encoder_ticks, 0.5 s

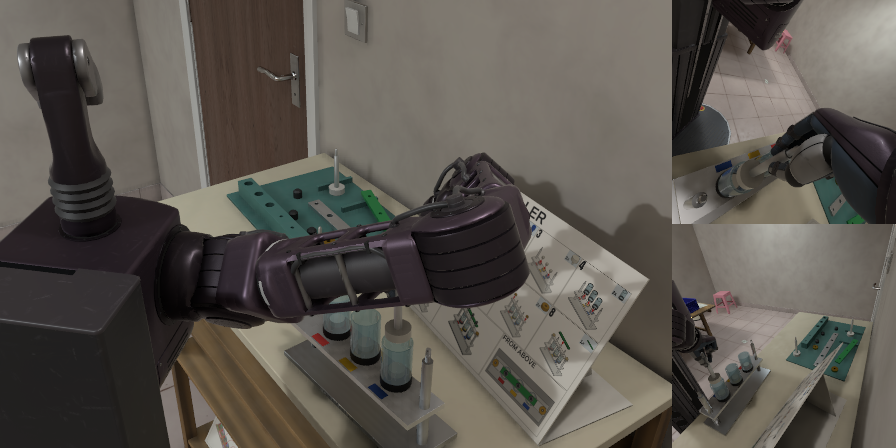R joints 40 126 -50 123 -30 70 89, 233 -338 258, 0 0 -100, 13 99 0, 5, tips 13 29 104, 20 48 106, 5 46 105, -8 34 50, -18 34 45. Torso joints 706. Base. Camera -582 -419 862, 84 17 -52, 20 -98 -1
2509,3477,1481,3447,1705,2841,3062,5,13,29,104,20,48,106,5,46,105,-8,34,50,-18,34,45,706,0,0,2048

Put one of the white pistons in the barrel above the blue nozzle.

2504,3465,1449,3454,1688,2812,3047,0,14,35,103,19,42,104,5,45,104,-8,35,50,-18,34,45,706,0,0,2048
